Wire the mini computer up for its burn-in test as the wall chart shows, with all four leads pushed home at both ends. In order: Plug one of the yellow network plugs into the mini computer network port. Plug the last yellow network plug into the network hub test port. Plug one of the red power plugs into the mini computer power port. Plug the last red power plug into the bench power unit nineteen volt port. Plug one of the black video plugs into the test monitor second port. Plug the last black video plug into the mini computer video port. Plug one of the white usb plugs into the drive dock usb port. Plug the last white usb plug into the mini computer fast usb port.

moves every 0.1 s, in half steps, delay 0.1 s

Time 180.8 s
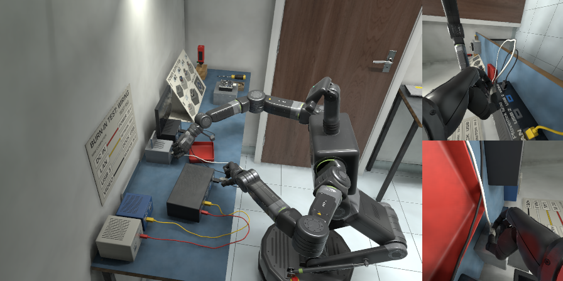C538 R461766562427568508489501401004t518533607i518560608m506545563r490543555l477542551e566722618 L520750502433568528462500407005t519467606i519440608m507455562r490457556l478458551e582707402

R499500504t500506497i501494497
Rt500499500i500501500
Rt500498500
Rt500497501i500502500
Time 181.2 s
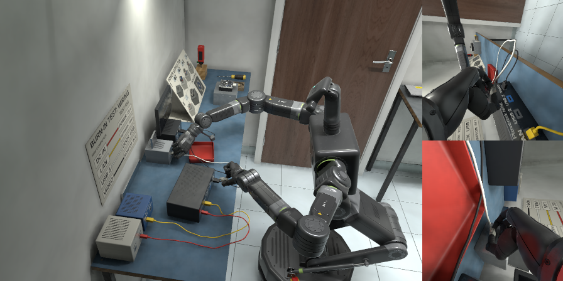C538 R461766562427568508489501401006t518532606i518561608m506545563r490543555l477542551e566722617 L521750502432568528462500407005t519467606i519440608m507455562r490457556l478458551e582707402

R502498504t500497500i500502500
R506498502t500495500i499505499m500499502r500499502l500499501
R510496500t500497499i499505499m500499506l501498503
R516496499t500499500m500498507r500499505l501498505
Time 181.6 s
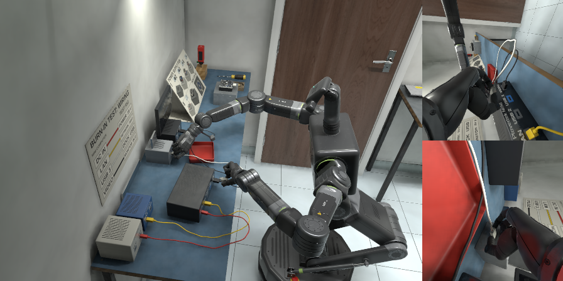C538 R462767563427568509489501401012t518528607i517566608m506544564r490542556l477542551e566722618 L520750502433568528462500407005t519467606i519440608m507455562r490457556l478458551e582707402

R521492497i500501500m500499507l501499503e505484513
R521480497498500499500i500499500m500500505r500499506l501498503e507474512
R518460495499502497500m500501504r500499505l501498503
R522438481498504492500r500499504
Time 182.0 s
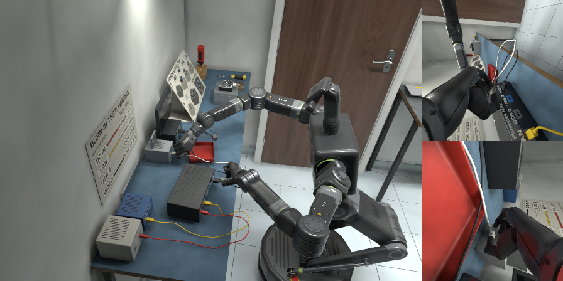C538 R465764562428569508489500401013t518527607i517567607m506543572r490541563l478539556e567719620 L520750502433568528462500407005t519467606i519440608m507455562r490457556l478458551e582707402

R532432461496504485500r500500502
R538440434495506479500l500501501
R542462417495508475500r500500501
R544472404496510471500l500501501e484450438
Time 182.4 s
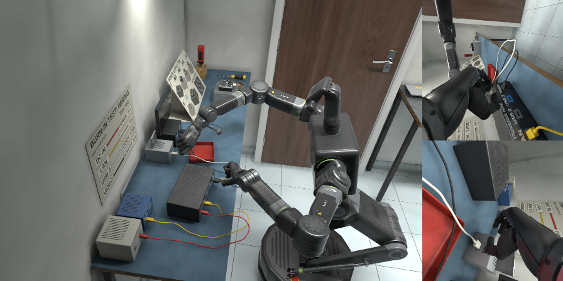C538 R471753553436576509485499401013t518528607i517567607m506544574r490541565l479539558e567709618 L520750502432568528462500407005t519467606i519440608m507455562r490457556l478458551e582707402

R544474404494510469500e483458433 L502500501
R543474406493510471500e484462428 L499510502
R542480407495510472500 L498524503
R538494419495510475500 L495544504
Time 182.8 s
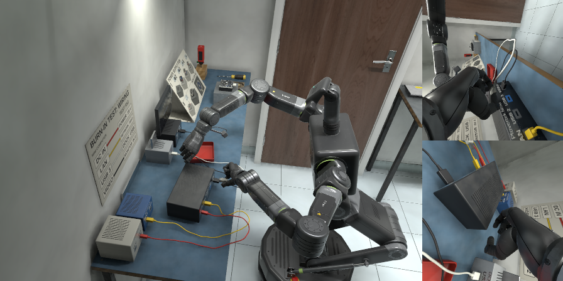C538 R480749533454588510478499402013t518528607i517567607m506544574r490540566l478539559e564699606 L520751502432568528462500407005t519467606i519440608m507455562r490457556l478458551e582707402

R530508435496508478500 L492556504
R516526465496506485500 L487560505499500502500
R509538487497502491500 L483552508
R503534502 L476532510e474504516
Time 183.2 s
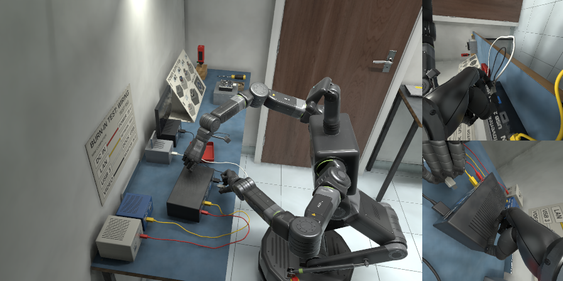C538 R485753522467594510473500404013t518528607i517567607m506544574r490540566l478539559e562699595 L517763503432568527462500407005t519467606i519440608m507455562r490457556l478458551e578710403

R502518504 L474514509e476500517
R502514504i500500501 L478502507
L487500505t499494496
R503514502t500499501
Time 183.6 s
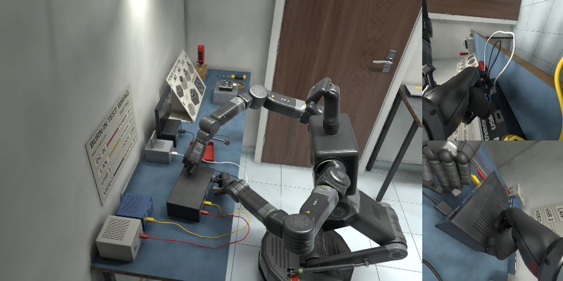C538 R485755522467594508473499404012t517528606i517567607m506544574r490540566l478539559e561701595 L513766504432568527462500407005t519467606i519440608m507455562r490457556l478458551e574711406

Ri500500502
hold
Rt500499501
hold
Ri500500502 L500498500
Ri500501503 L496496499500498500500
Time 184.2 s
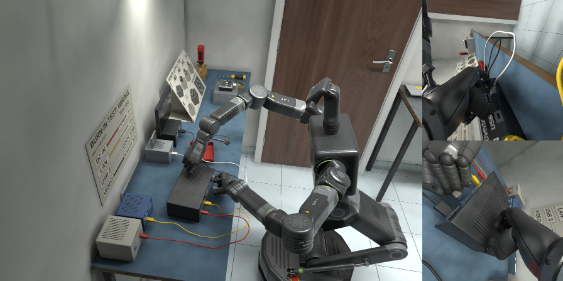C538 R485755522467594508473499404012t517527606i517566607m506544574r490540566l478539559e561702595 L512766504432568527462500407005t518467606i519440608m507455562r490457556l478458551e573711407

Rt500499502 L494496501
hold
Ri499501503 L500498507
Ri499502503 L502498508
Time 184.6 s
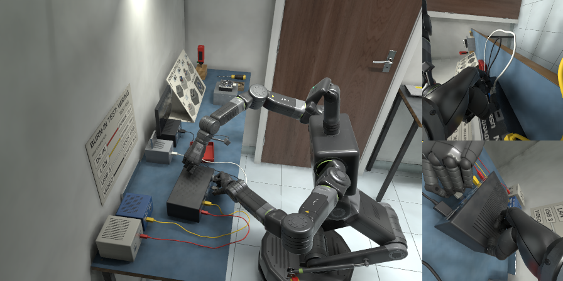C538 R485755522467594508473499404012t517527606i518566607m506544574r490540566l478539559e561702595 L511766504432568527463500407005t518467606i519440608m507455562r490457556l478458551e573711407

L500498510
L502498508
L501500506
L499500502t500493495i501509495
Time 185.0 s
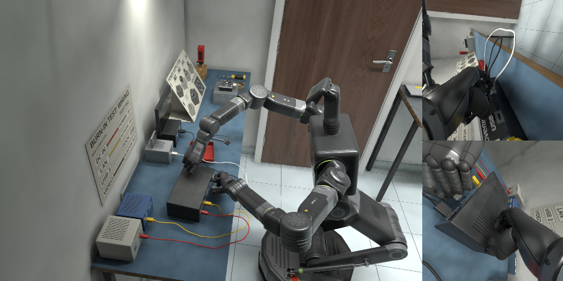C538 R485755522467594508473499404012t517527607i517566608m506544574r490540566l478539559e561702595 L511766506432568527463500407005t518467606i519440608m507455562r490457556l478458551e572710408

Ri499503503 L498500499t501491494i502511493
L496498495t501489493i502513492
R502516504 L496498495i502513493
Ri499503503 L496498495t500494496i500508496r500500499
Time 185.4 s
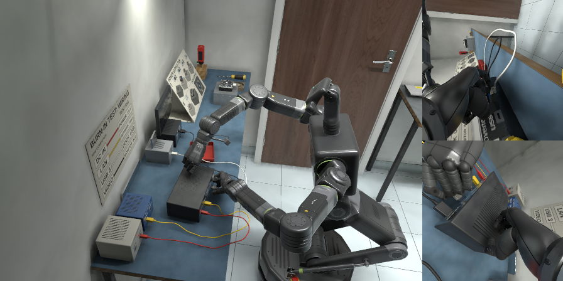C538 R485755522467594508473499404012t517528607i517566608m506544574r490540566l478539559e561702595 L511766505432568527463500407005t518467606i520440607m507455562r490457556l478458551e572711408

Rt500499501 L496498499t501492495i501510495
L496498502t501493495i500509495
Ri499504503 L495496504t501491495i501512494
L494496505t501489494i501514493
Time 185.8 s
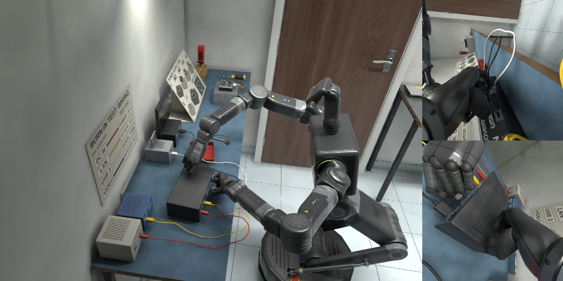C538 R485755522467594508473499404012t517528607i517566608m506544574r490540566l478539559e561702595 L511766505432568527463500407005t518467606i520439607m507455562r490457555l478458551e572711407

Lt501487492i502516491
Rt500498500 Lt502485491i504517490
Lt501483489i504519488
hold
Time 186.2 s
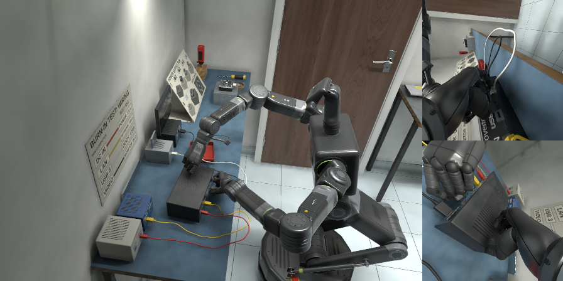C538 R485755522467594508473499404012t517527607i517566607m506544574r490540566l478539559e561702595 L510766505432568527463500407005t519467606i519439607m507455562r490457555l478458551e572711408

hold
Ri499505503
hold
Rt500500501
L492498502
Rt500500501i499505504 L489498502
L486498503
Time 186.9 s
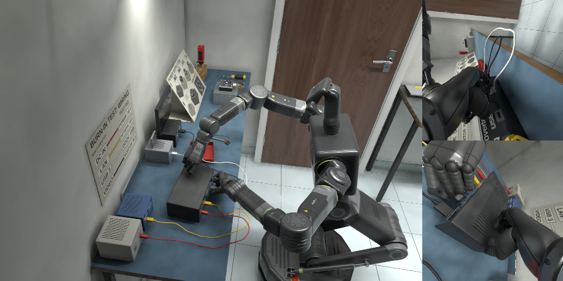C538 R485755522467594508473499404013t517527606i517567607m506544574r490540566l478539559e561702595 L510766505432568527463500407005t519467606i518439607m507455562r490457555l478458551e572711408

L483498503
L481500504
L481500504
hold
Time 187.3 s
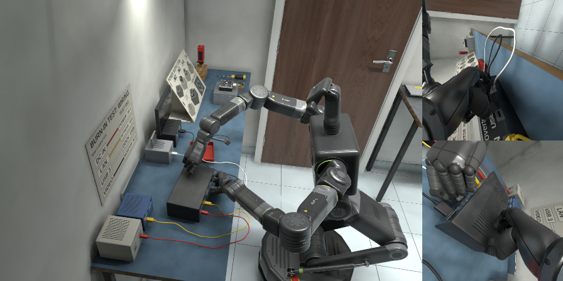C538 R485755522467594508473499404013t517527607i517567608m506544574r490540566l478539559e561702595 L509766505432568527463500407005t520467605i518439607m507455562r490457555l478458551e571712408

hold
L487500501
hold
hold
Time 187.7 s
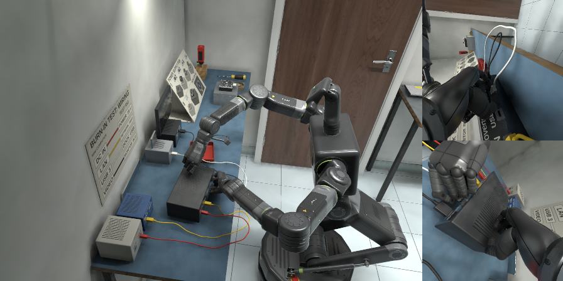C538 R485755522467594508473499404013t517527607i517567608m506544574r490540566l478539559e561702595 L508766506432568527463500407005t520467605i518439608m507455562r490457555l478458551e571712409

Rt501500500 Lt498484491
hold
L497498498
L505498496
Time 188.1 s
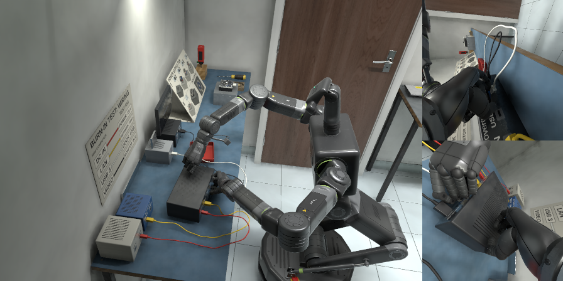C538 R485755522467594508473499404013t517527606i517567608m506544574r490540566l478539559e561702595 L508766506432568527463500407005t520466605i518439608m507455562r490457555l478458551e570712409

L508498496i505520486
hold
L507498497
hold
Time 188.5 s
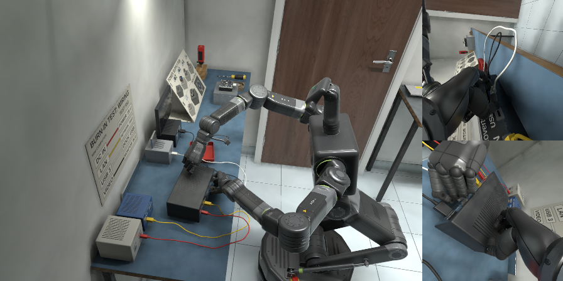C538 R485755522467594508474499404013t517527606i517567607m506544574r490540566l478539559e561702595 L508767506432568527463500407005t518467606i518439608m507455562r490457555l478458551e571712408

Ri499505504
hold
L501498498
L498496499
hold
Ri499505505
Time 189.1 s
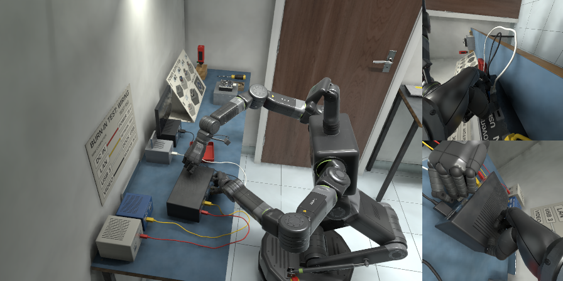C538 R485755522467594508474499404013t517527606i517567607m506544574r490540566l478539559e561702595 L509767505432568527463500407005t517467606i518439608m507455562r490457555l478458551e571712408

hold
Rt500500501
L502498501
hold
Rt499500500
Ri499506504
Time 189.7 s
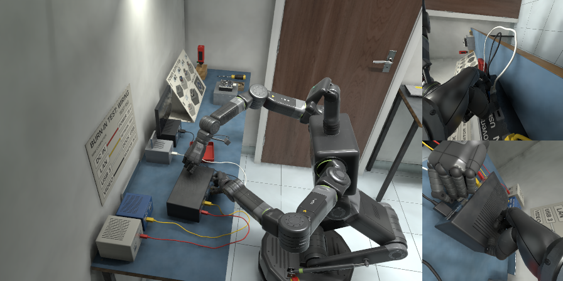C538 R485754522467594508474499404012t518527607i517566608m506544574r490540566l478539559e561702595 L509767505432568527463500407005t517467606i518439608m507455562r490457555l478458551e571712408

hold
L500498500t500490496i502512493
L498498499t500499500i500501500
Rt501500500i499507504 Lt500501500i500499500
L498498499t500502500i500498500
Lt500503500i500498500
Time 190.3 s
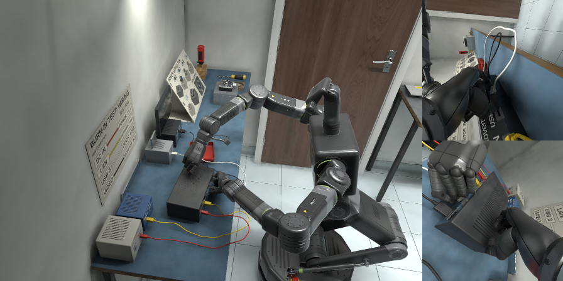C538 R485754522467594508474499404012t517527607i517566608m506544574r490540566l478539559e561702595 L508767505432568527463500407006t518467606i518438608m507455562r490457555l478458551e571712408

hold
hold
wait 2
Ri499507504 L500500500
Rt500499500 Li500500499
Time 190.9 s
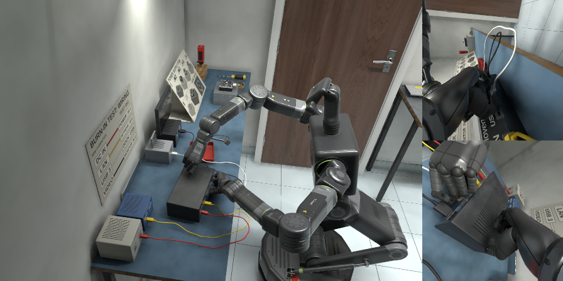C538 R485755522467594508474499404012t517528607i517566608m506544574r490540566l478539559e561702595 L508767505432568527463500407009t518470606i518436608m507455562r490457555l478458551e571712408

hold
L503498499
L506498499500498500500
L511498498500496500500
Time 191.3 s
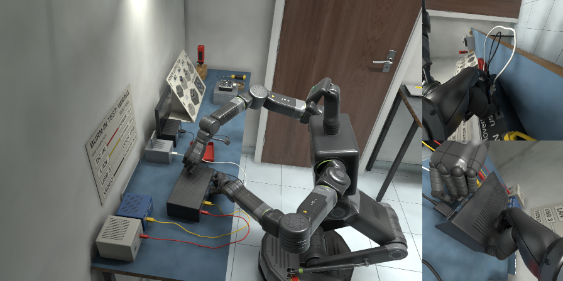C538 R485755522467594508474499404013t517527606i517566607m506544574r490540566l478539559e561702595 L508767505432568527463500407010t518470606i518435608m507455562r490457555l478458551e571712408

L516500499500494500500
L518500498500494500500
L516500499500494500500
Ri499508504 L513498499
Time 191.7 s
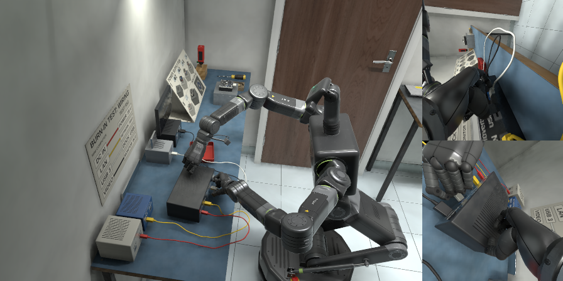C538 R485755522467594508474499404013t517527606i517566607m506544574r490540566l478539559e561702595 L511767504431568524467500406010t518470606i518436608m507455562r490457555l478458551e573711407

L510500500500496500500m500501505r500502504l500501504e506504495
L507500500m500502507l500501503e503512495
Rt500501500 L503500502m500502508r500502507l501502505e501504498
Lm499500506r500500504l500500503e499500502
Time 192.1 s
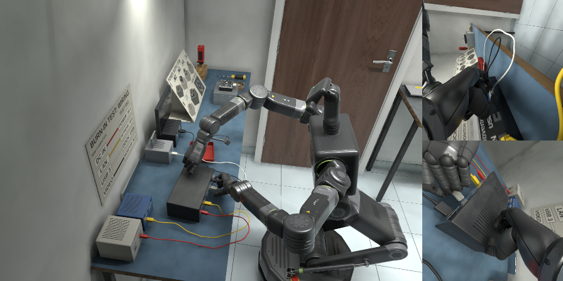C538 R485755522467594508474499404013t517527606i517567607m506544574r490540566l478539559e561702596 L513767504430568523469500405009t518470606i518436607m507457568r490459559l478459554e574711406

Lm499499505r500500502l500500503
L504502501r500500502l500500503
Ri499506505 Lm500500502l500500502
Rt500499500 Lr500500502
Lt500498500i500502500r500501502l501501501
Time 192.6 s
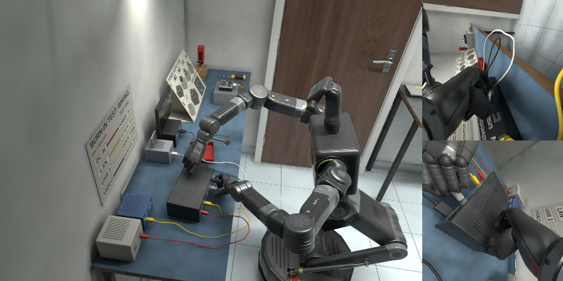C538 R485755522467594508474499404013t517528606i517567607m506544574r490540566l478539559e561701595 L513767504430568523469500405009t518470606i518436608m506457574r490459564l478460558e574711406

L501498503t500495500i500505500l501501501
hold
Li501505500
Lt500500499i500503499
Lt501491495i502511494m500500498r500499498l500500498
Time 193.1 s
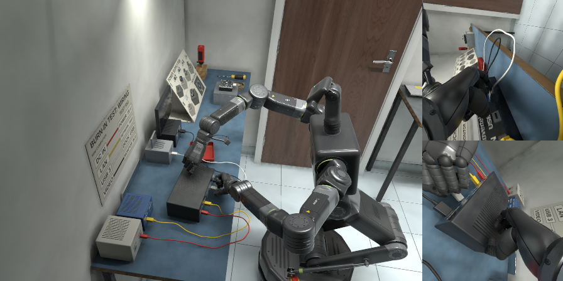C538 R485755522467594508474499404013t517527606i517567608m506544574r490540566l478539559e561701595 L513767504430568523469500405004t518467607i518439608m506457574r490460566l479461559e574711406

Lt502483489i504517488m500500497r500500497
Lt503479487i505519487m500500497r500500497l501500497
Lt503478486i505521486m500500497r500500497
Ri498506505 Lm500500497r500500497l501499498
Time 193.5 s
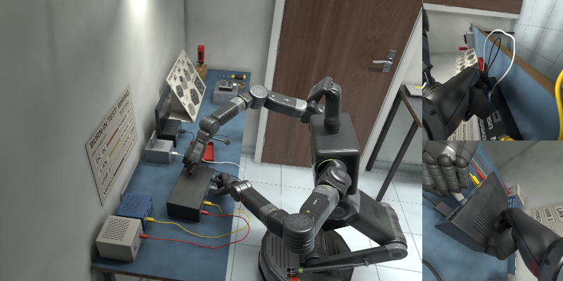C538 R485755522467594508474499404013t517527606i517567608m506544574r490540566l478539559e561701595 L513767504430568523469500405004t518467606i518440608m506457572r490460563l479461558e574711406

Lm500500497r500500497l500500498
Lm500500497r500500497l500500498
Ri499506505
Lm500500497r500499498l500499498
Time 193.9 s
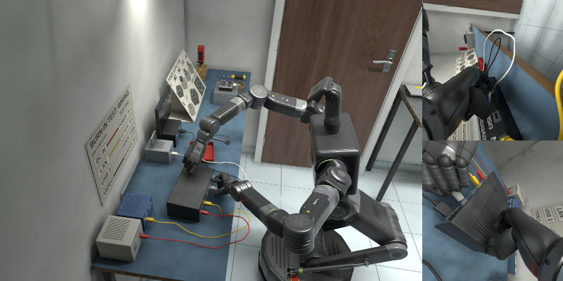C538 R485754522467594508474499404013t517527606i517567608m506544574r490540566l478539559e561701595 L513767504430568523469500405004t518467607i518440608m506457567r491460559l479461554e574711406

hold
hold
Ri499506504 L498500503m500499498r499499498l500499499
L495500504
L492500504500498500500
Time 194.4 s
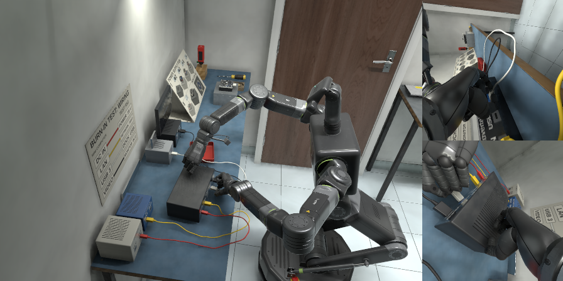C538 R485754522467594508474499404013t517527606i517567608m506544574r490540566l478539559e561701595 L513767504430568523469500405004t518467607i518440608m506456564r490459557l478459552e574711407

L489500505m500499499r500498499l500499499
L485498504
Ri499505504 L483498503
L481498504
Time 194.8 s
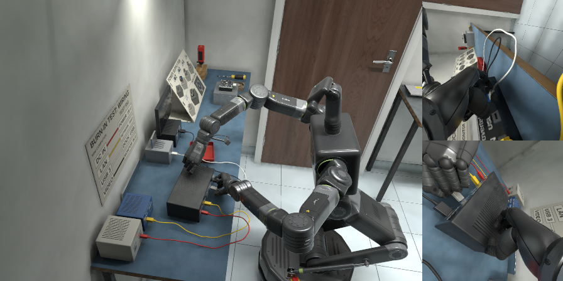C538 R485754522467594508473499404013t517527606i517567608m506544574r490540566l478539559e561702595 L513767504431569522470500405005t519467607i518440608m506455562r490457556l478458551e573710407

L478500504
L475500505
L478500504
hold
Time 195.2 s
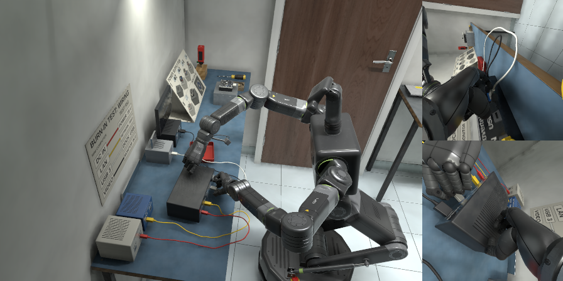C538 R485754522467594508473499404013t517527606i517567608m506544574r490540566l478539559e561702595 L511767505431568522469500405005t520467606i518440608m506455562r490457556l478458551e572711408

Ri499504503
hold
hold
Ri499503503
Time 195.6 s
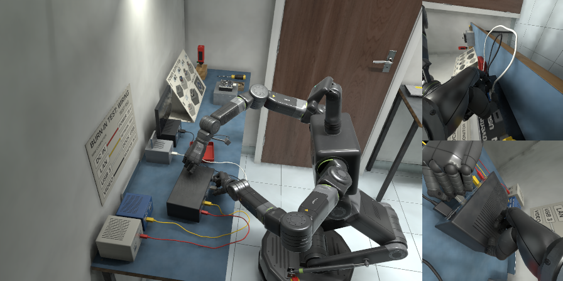C538 R485754522467594508473499404013t517527606i517567608m506544574r490540566l478539559e561702595 L511767505430568523469500405005t521466605i518439608m506455562r490457556l478458551e572711408

Lt500479488
hold
L489502498
L495502497
L498502496
hold
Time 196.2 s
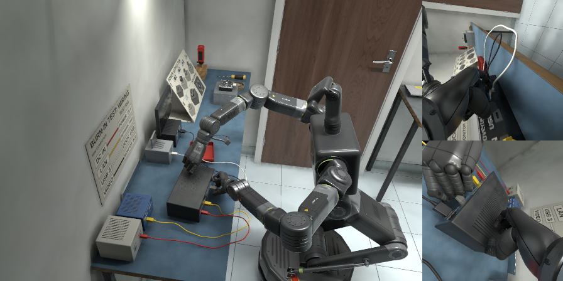C538 R485754522467594508473499404013t517527606i517567608m506544574r490540566l478539559e561702595 L510767505430568522469500405004t521466605i518439608m506455562r490457556l478458551e572711408

Ri499503503
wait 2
L494502498t500487493i503515491
L491502499t500497499i501504499
L489502498t500501500i499500500
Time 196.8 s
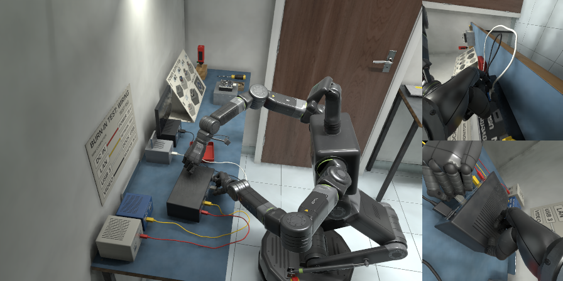C538 R485755522467594508473499404013t517527606i517567608m506544574r490540566l478539559e561702595 L511767505430568522470500405004t521466606i518439608m506455562r490457556l478458551e572711408

Lt500502500i499499500
R502514504 L494500498t500503501i500499500
L498500499t500503500i500499499
R502512504 L502500497
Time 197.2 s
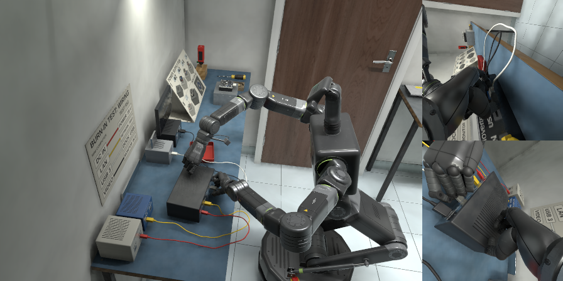C538 R485755522467594508473499404013t517527606i517567607m506544574r490540566l478539559e561702595 L509767505430568522470500405007t521467606i518436609m506455562r490457556l478458551e572711408

R502510504 L507500497
R502506504 L515498496
R502498504 L521494495i500503500
R502484504 L521478495
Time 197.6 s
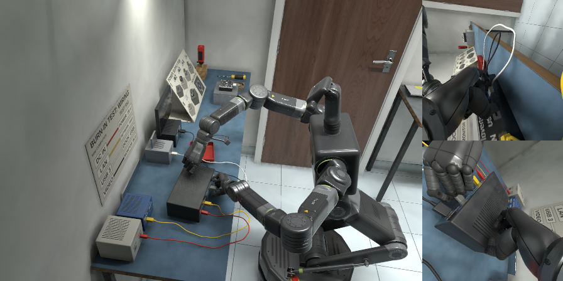C538 R485755522467594508474499404013t517527606i517567608m506544574r490540566l478539559e561701595 L510767504430568522470500405010t521469605i517434608m506455562r490457556l478458551e573711407

R504466505502500504500 L518458495
R518444517503498509500i500500499 L517430485499498497500i501503499
R535432534503496514500i501497498 L522412471499494494500t499500500i500501499m500501503r500501502l500501501
R549436553505492518500i501497497 L526408452497492491500t498500501m500501506r500504503l501502505
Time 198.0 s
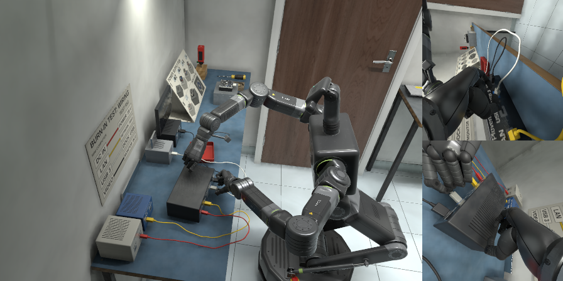C538 R485751522466594509474500403015t517527606i516570611m506544574r490540566l478539559e562698597 L513762502430568522470500405009t521469605i517436609m506455562r490457556l478458551e578710404

R556448563505492521500t500501500 L524414436496490488500t498501501i500499500r500501505l500501503
R561456566507490522500i500499499e556450582 L521416427496488488500t498501501m500500506r500501504l501501505
R561458566505490521500e562452579 L517420425496488488500m500500506r500499505l501501504e551502479
R556462560505492518500e559464569 L517426432498488489500t499500500
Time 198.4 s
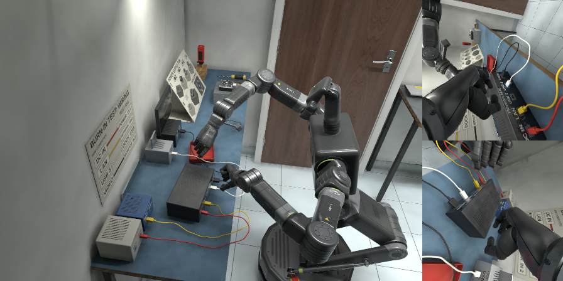C538 R496737534452587510479500402013t517527606i517567607m506544574r490540566l478539559e571687613 L518743490434573516477500403009t519470606i518436608m506456569r490459560l478460555e589710398

R547464552503494517500 L514434444497490491500r500500503l500501502
R538476540504496512500 L512452457497492493500m500500501
R527482528503496509500 L507466468497494493500r500500502l500500501
R514490515 L502482482r500501501
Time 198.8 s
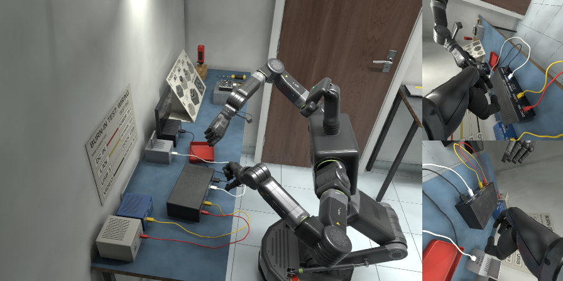C538 R505731545441580510484501401012t517528606i517567607m506544574r490540566l478539559e582681625 L521730477438578511483500401009t518470606i518436608m506456573r490459565l479461559e595711395

L502492494m500500501
hold
hold
R503498502
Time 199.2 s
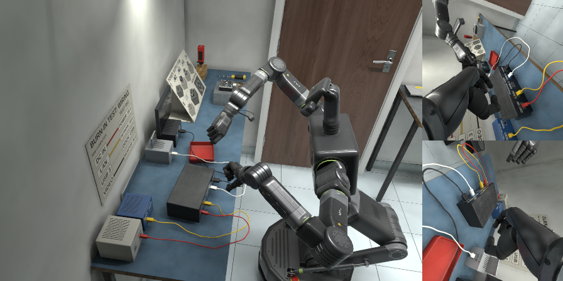C538 R507729546439579510485501401012t517528606i517567607m506544574r490540566l478539559e584681627 L522728475439579509485500401009t518470606i518436608m506456574r490460566l479461559e596711395

hold
hold
hold
hold
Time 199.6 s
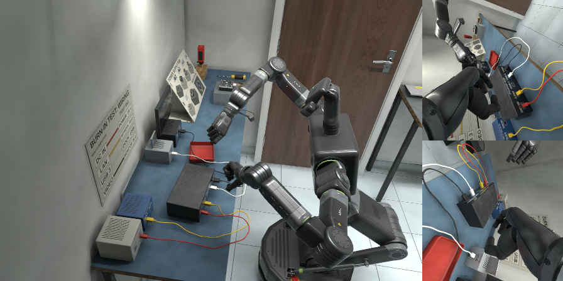C538 R507729546439579510485501401012t517528606i517567607m506544574r490540566l478539559e584681627 L522728475439579509485500401009t518470606i518436608m506456574r490460566l479461559e596711395

hold
hold
hold
hold
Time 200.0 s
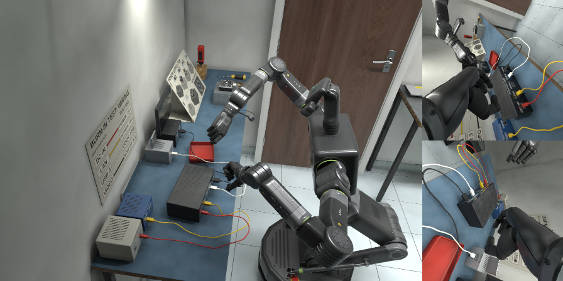C538 R507729546439579510485501401012t517528606i517567607m506544574r490540566l478539559e584681627 L522728475439579509485500401009t518470606i518436608m506456574r490460566l479461559e596711395

done
